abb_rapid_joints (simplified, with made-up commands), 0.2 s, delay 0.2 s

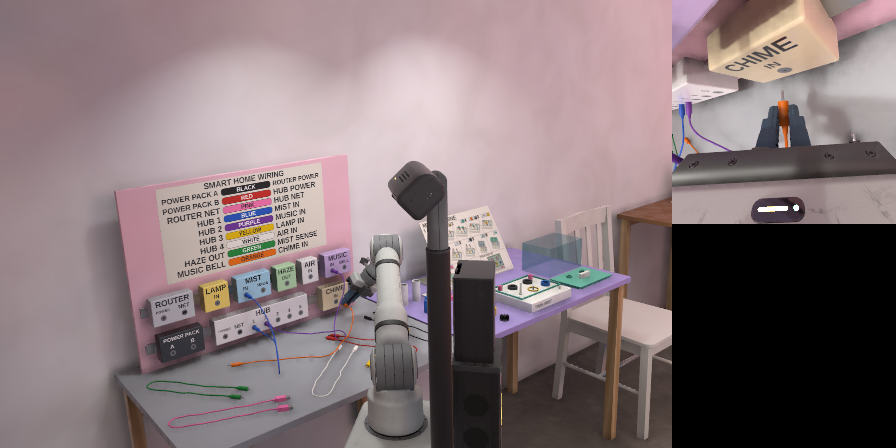R joints 77 54 64 49 65 -52, 364 -664 832, 69 5 -73, -53 -65 -55, 11. Torso joints 361. Base. Camera -231 1455 1691, 27 -93 -25, -96 -26 -6
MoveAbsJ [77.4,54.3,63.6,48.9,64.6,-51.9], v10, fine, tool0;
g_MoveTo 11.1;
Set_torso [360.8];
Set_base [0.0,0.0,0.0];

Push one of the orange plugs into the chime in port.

MoveAbsJ [76.9,56.2,60.2,48.5,65.3,-50.3], v80, fine, tool0;
g_MoveTo 0.0;
Set_base [0.1,0.0,0.0];
